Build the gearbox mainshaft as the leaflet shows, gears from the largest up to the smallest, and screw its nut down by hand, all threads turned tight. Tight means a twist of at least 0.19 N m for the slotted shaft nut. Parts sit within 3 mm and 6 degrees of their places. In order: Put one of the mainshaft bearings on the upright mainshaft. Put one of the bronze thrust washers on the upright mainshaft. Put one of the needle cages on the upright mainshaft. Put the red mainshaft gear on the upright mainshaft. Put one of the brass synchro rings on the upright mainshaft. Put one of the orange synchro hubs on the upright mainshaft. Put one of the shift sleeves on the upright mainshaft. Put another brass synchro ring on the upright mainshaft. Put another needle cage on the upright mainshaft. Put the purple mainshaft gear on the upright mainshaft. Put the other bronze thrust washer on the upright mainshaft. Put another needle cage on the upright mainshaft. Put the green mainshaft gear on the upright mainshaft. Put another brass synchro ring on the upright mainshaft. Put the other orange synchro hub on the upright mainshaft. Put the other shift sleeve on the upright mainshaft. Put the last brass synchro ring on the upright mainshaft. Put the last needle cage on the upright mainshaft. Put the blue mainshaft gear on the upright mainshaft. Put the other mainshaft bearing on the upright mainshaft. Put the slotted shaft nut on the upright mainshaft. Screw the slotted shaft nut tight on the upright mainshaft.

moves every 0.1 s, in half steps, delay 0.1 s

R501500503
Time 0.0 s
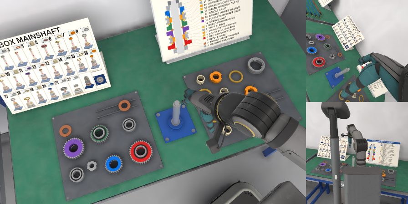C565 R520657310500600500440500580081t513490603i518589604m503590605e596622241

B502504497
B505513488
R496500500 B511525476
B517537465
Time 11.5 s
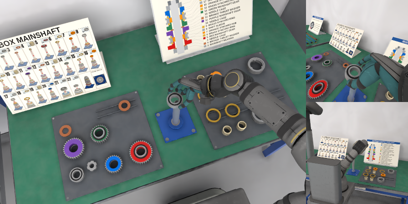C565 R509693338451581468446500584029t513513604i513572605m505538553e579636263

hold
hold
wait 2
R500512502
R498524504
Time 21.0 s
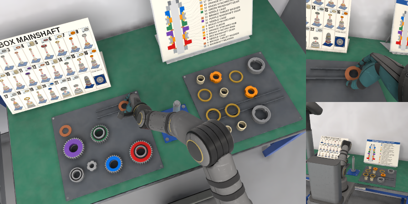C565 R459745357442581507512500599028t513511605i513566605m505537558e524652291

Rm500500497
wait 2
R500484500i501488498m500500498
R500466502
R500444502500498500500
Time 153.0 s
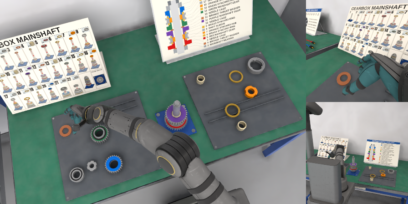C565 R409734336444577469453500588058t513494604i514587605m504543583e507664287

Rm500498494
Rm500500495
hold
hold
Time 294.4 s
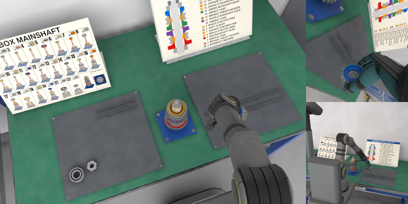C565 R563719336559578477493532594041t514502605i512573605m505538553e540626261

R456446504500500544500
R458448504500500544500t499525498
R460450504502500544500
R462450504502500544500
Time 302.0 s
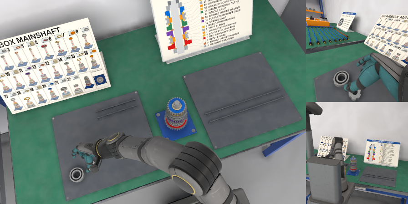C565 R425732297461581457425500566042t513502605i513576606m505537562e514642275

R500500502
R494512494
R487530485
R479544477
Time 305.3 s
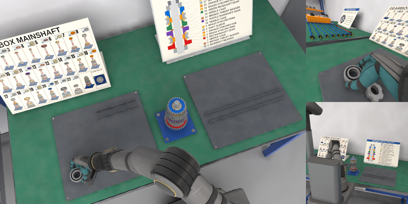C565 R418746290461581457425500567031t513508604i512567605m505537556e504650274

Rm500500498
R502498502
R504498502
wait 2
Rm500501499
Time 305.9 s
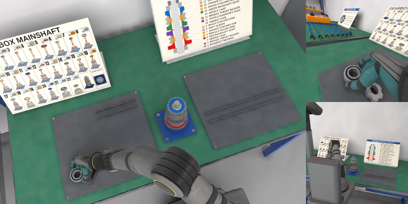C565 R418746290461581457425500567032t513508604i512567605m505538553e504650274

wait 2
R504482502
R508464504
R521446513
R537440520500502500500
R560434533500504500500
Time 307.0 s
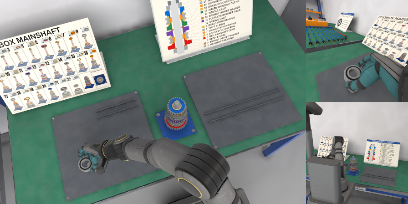C565 R432729298460581458427499569032t513508604i512567605m505538553e519637272

R601436555500508500500
R601436555498508500500
R602436553498510500500
R602434553498510500500
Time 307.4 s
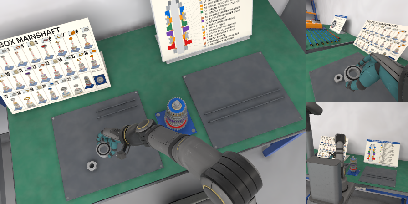C565 R450717307457581461431499573032t513508604i512567605m505538553e530629265

R601434555500510498500
R601434555500510498500
R601434555500510500500
R601436555498510500500
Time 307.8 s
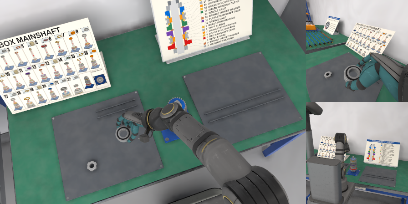C565 R465707316455582464436499577032t513508604i512567605m505538553e538625258

R603438555498508500500
R605448559500508500500
R609462559500508500500t500517498i502484498
R609482559500508500500
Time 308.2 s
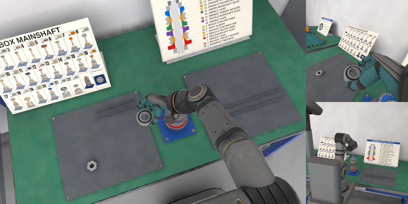C565 R486694327453581466441499581032t513508604i512567605m505538553e542624254

R605498557500506500500
R590508550500504500500
R570510539
R541508522500502500500
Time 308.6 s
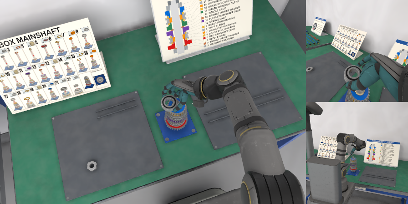C565 R505693337451581468444499583032t512508604i513567605m505538553e544625260

R518504509
hold
hold
hold
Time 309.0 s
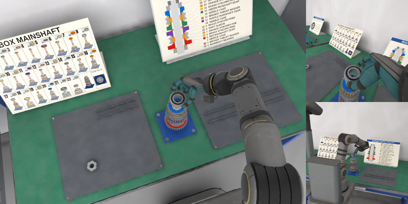C565 R510694340451581469445499584031t512508604i513567605m505538553e545626263

hold
hold
Rt503517498
R500498502
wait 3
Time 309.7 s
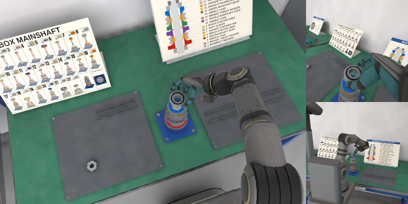C565 R510694340451581469445499584032t513508604i513567605m505538553e545626263

R500512498
R498524496
R498532498
R500534498
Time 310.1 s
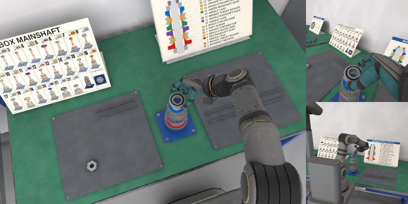C565 R510697339451581469445499584032t513508604i513567605m505538553e545626263

R500532500
R500530500
hold
R500508500
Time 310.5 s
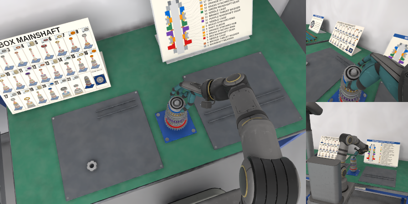C565 R510702339451581469445499584032t513508604i513567605m505538553e544627265

hold
R500500500
hold
Rt501513499i501487498
Rt500504500i500496500
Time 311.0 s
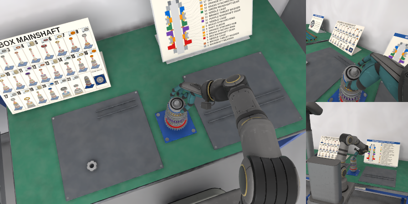C565 R510703339451581469445499584032t513508604i513567605m505538553e544627266

Rt500499500i500501500
Rt500499500i500501500
Rt500498500i500502500
Rt500498500i500502500
Rt500495500i500506500m500500502
Rt500496500m500499505
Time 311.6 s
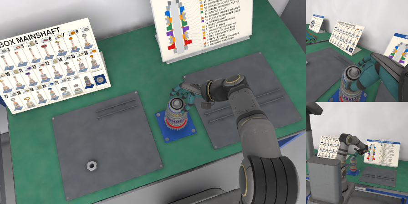C565 R509703339451581469445499583036t512506604i512570605m505538553e544627266

Rt500498500m500498506
Rm500499506
Rt500501500m500500505
hold
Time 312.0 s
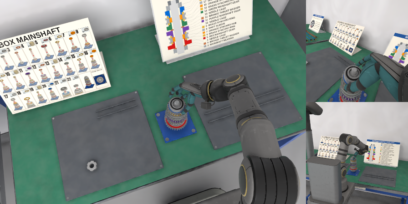C565 R509703339451581469445499584041t512502604i512575605m505536558e544627266

Rm500500502
hold
Rm500500501
hold
R502496502
R504474504
R500454502t500502500i500498500
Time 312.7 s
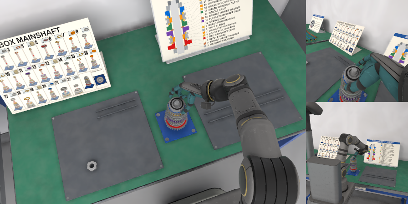C565 R510703339451581469445499584040t512503604i512575605m505536562e544627266

R471454487504494496500t500505500i500496500
R438472467508486494500
R408502451512480491500t500504500i500496500
R398528447517476489500i501497500
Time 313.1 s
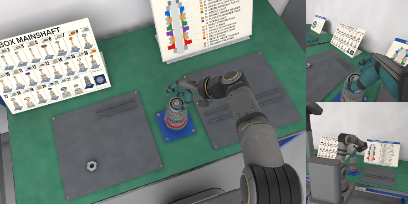C565 R507696338452582469443498582036t512506604i512573605m505536562e544626261

R393542445521472485500t500507500i501492500m500500498
R395546443521468485500t500501500i500498500m500501500
R397544443523468485500i500501500m500500501
R401542445523468485500m500500501
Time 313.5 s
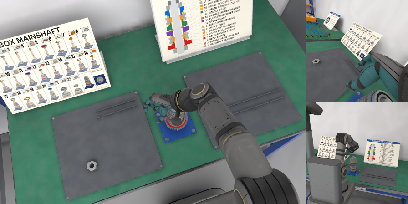C565 R486702327466590472429495570027t512511604i513566605m505537561e541625258

R400542447523468485500
R402542447523468485500
R400542447523468485500
R401544445523468485500
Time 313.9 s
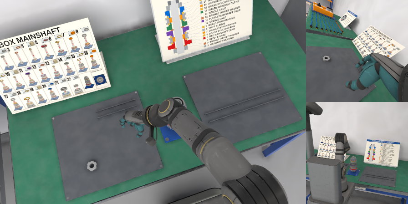C565 R471710319478595479417493555031t512509604i513569605m505537562e536626260

R397544443523468485500
R395546443521470487500
R395546443521472487500
R397544443519474489500
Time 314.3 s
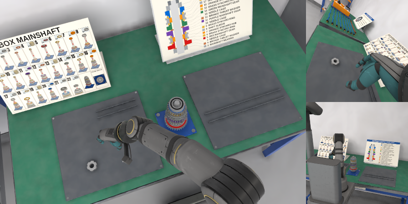C565 R450719308493599491406496534031t512509604i513569605m505537562e527629263

R408538449514480493500
R426532458508488494500
R455520476504494498500
hold
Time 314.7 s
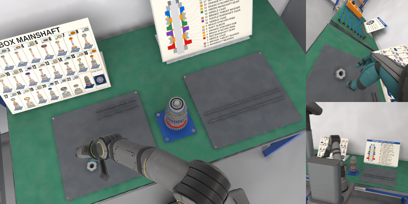C565 R433727298500600499402500521031t512509604i513569605m505537562e515635264

hold
hold
hold
hold
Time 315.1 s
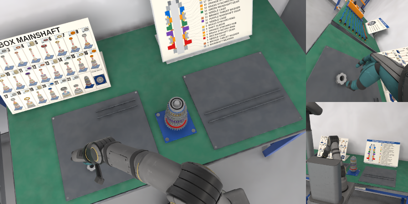C565 R430728297500600500402500520031t512509604i513569605m505537562e512636263

hold
R504498502
hold
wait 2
R502518500
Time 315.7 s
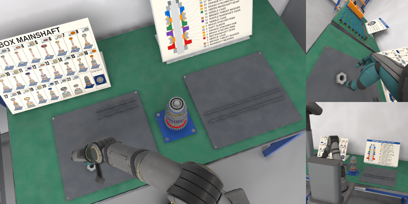C565 R431728297500600500402500520031t512509604i513569605m505537562e513636263

R502538500
R502556500
R500562502
R500560502
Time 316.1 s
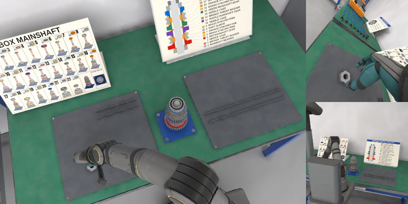C565 R431735297500600500402500520031t512509604i513569605m505537562e512638266

R500550502
R502538502
R502526500
hold
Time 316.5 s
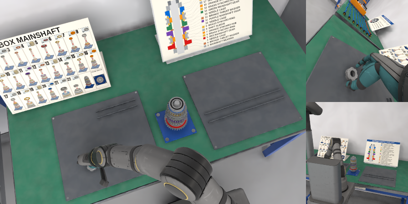C565 R430744297500600500402500520031t512509604i513569605m505537562e510643272

R502504500
hold
Rt500503500i500498500
Rt500506500i500495500
hold
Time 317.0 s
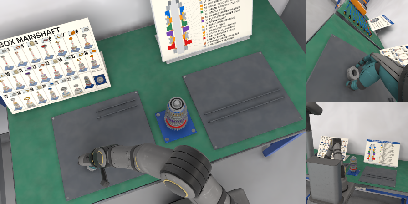C565 R430745297500600500402500520030t512510604i513569605m505537562e510644274

Rt500505500i500495500
Rt500504500i500495500
Rt500504500i500495500
Rt500499500i500497500
Rt500503499i500496499
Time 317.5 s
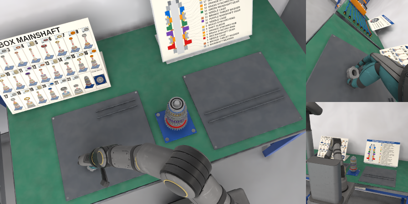C565 R430745297500600500402500520021t512516605i513563606m505537562e510644274

Rt501507498i501492498m500500497
Rt501510498i501491498
Rt501511498i501491498
Rm500500497
hold
Ri501491499m500500497
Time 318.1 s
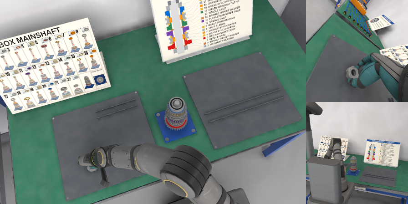C565 R430745297500600500402500520018t513518604i513560605m505537559e510644274

Rm500500497
hold
R502496502
R504484502m500500498
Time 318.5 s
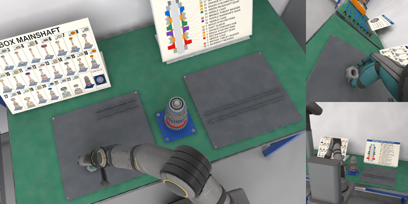C565 R430745297500600500402500520018t513518604i513560605m505537555e510644274

R510468504
R521454511
R537446520500502500500e529462475
R559440531500504500500t501510499i501490498m500501499
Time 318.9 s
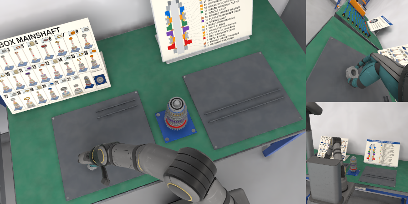C565 R433740298500600500402499520018t513518604i513560605m505537554e512641272

R574434540500506500500
R588434546500508500500t500511498i501489497
R594432549500510500500
R596434551500510498500
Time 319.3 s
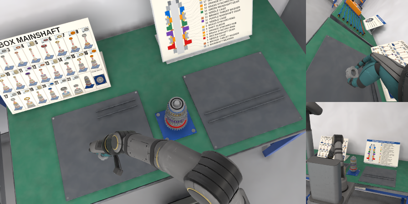C565 R446728306499600501403499524019t513518604i513560605m505538553e521633268

R596432551500510498500
R598434551500510498500
R598432551498512500500
R598434551498512500500
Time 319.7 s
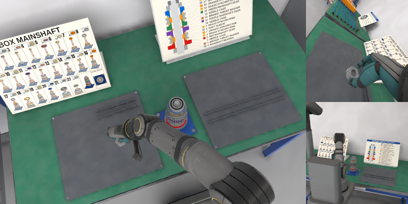C565 R463716314499600501405499531019t512518604i513560605m505538553e532627261

R596432551500512500500
R596434551500510498500
R596434551500510498500
R598436553500510500500
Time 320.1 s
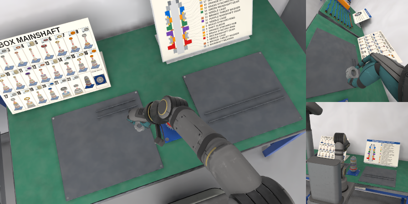C565 R480704323499600501407499537019t512518604i513560605m505538553e539624254

R600440553500510500500
R600454553500510500500
R598470553498508498500
R584488546498506500500
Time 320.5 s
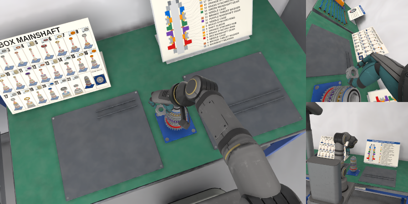C565 R498694333499600501410499543019t512518604i513560605m505538553e542623251

R566500537
R539504522
hold
R504500502
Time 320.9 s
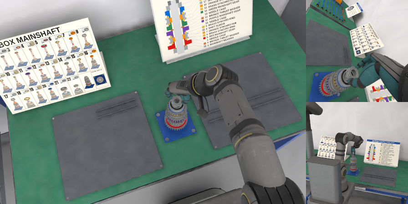C565 R509694338499600500411499545019t512518604i513560605m505538553e543624255

hold
Rt502511498i501490498
hold
hold
R500500502
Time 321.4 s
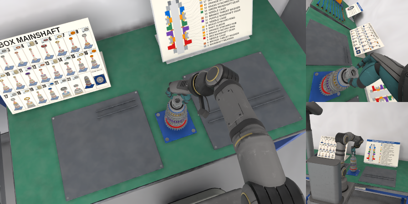C565 R509694338499600501411499545019t512518604i513560605m505538553e543624255

hold
hold
R500502502
R500504504498500502500
R500506504496500502500
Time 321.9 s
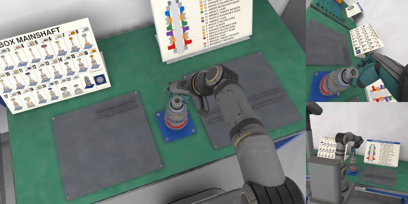C565 R509694339499600501411499545019t513518604i512560605m505538553e543624255

R502506506494500502500
R502508506494500502500
R502510504
R500510502
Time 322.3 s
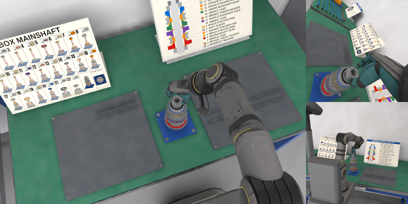C565 R509696339498600497411500545019t513518604i512560605m505538553e543624258

R500510500
R500510500
R500512500
R500510500
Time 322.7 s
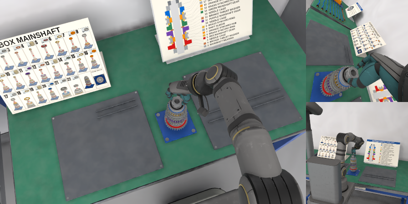C565 R509698339498600497411500545019t513517604i512560605m505538553e543625259

R500506500
R500498500
hold
hold
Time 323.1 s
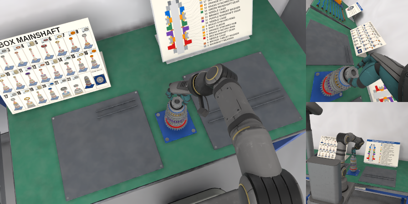C565 R509698339498600497411500545019t513518604i512560605m505538553e543625259

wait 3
R500500500500530500500
R500500500500560498500
R500500500498582498500
R500500500498586498500
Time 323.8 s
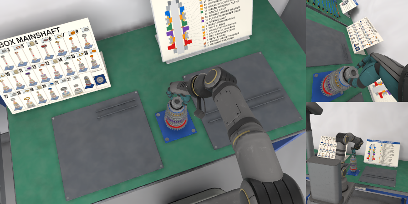C565 R509698339498600497419500558018t512518604i512560605m505538553e543624255

R500500500498586498500
R498500500500580498500t501509499i501492499
R496500502500556498500t501503500i501497500
Rt501500500i500501500
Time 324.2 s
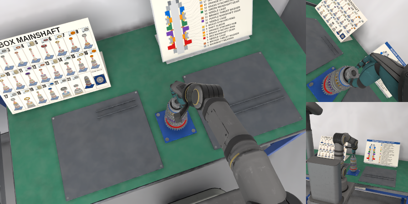C565 R510698339498600496459502591019t511518604i512560605m505538553e543622248

R498500502500510500500t502499500
Rt502499500i500502500
Rt502498500i500503500
Rt502495500i500505500m500500501
